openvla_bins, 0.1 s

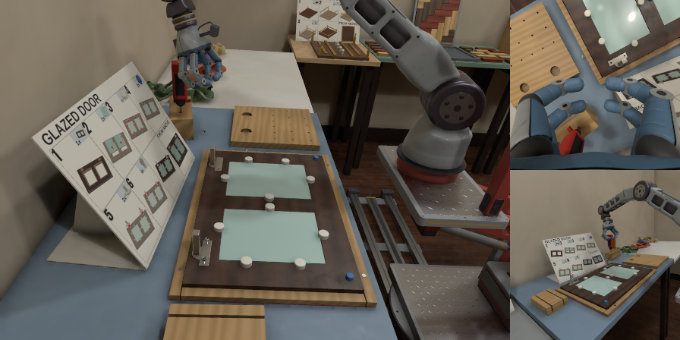R -127 -225 990, 30 89 35, -44 45 -77, 27, tips 18 -21 130, 18 21 131, -18 21 131, -18 -21 131. Base. Camera 1356, 5 -85 -53

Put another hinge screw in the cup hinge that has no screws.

127 126 143 131 114 129 54 128 128 128 128 128 128 128 128 128 128 128 128 128 128 128
